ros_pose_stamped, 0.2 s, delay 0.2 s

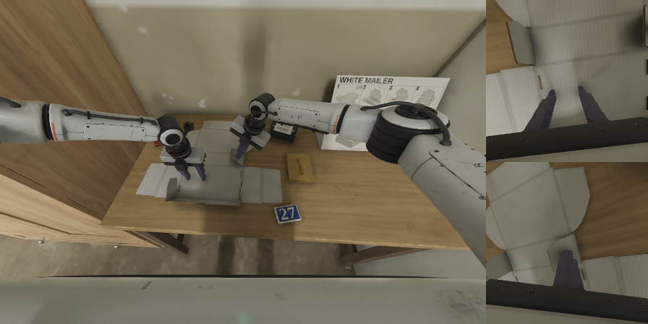R 573 15 46, 12 27 -95, -46 -84 -30, 0. L 484 187 16, 8 -2 -100, -6 -100 1, 51. Base. Head 0 53. Camera 141 -1 559, 61 0 -79, 0 -100 0
right_pose: {position: {x: 0.5733, y: 0.0147, z: 0.0457}, orientation: {x: -0.958, y: 0.244, z: -0.026, w: 0.148}}
right_gripper: {position: 0.0000}
left_pose: {position: {x: 0.4838, y: 0.1870, z: 0.0157}, orientation: {x: 0.999, y: -0.031, z: 0.041, w: 0.008}}
left_gripper: {position: 0.0510}
base: {forward: 0.0000, left: 0.0000, turn_left: 0.000}
head: {pan: 0.002, tilt: 0.920}

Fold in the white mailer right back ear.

right_pose: {position: {x: 0.5780, y: 0.0394, z: 0.0239}, orientation: {x: -0.931, y: 0.327, z: -0.009, w: 0.163}}
left_pose: {position: {x: 0.4790, y: 0.1866, z: -0.0033}, orientation: {x: 0.999, y: -0.030, z: 0.035, w: 0.027}}
left_gripper: {position: 0.0505}
base: {forward: 0.0001, left: 0.0000, turn_left: 0.000}
